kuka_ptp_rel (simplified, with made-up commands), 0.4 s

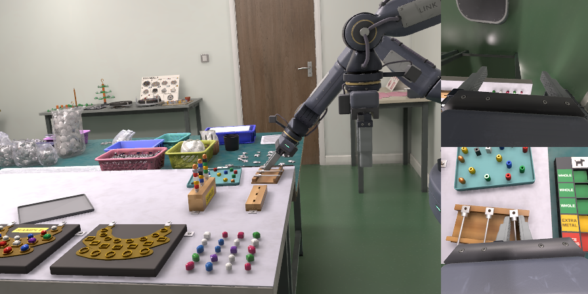R joints 2 49 -27 86 75 19 85, 653 -337 877, 63 9 -77, 14 -99 0, 17. L joints -6 1 -14 105 -21 73 -2, 363 329 1079, 0 0 -100, 0 100 0, 110. Torso joints 526. Base. Camera 408 1239 1297, 25 -95 -21, -97 -23 -8

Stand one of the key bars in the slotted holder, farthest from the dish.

R: PTP_REL {A1 -2.47, A2 -1.33, A3 -2.99, A4 0.10, A5 -3.13, A6 1.77, A7 4.47}
R: GRIP(0.0)
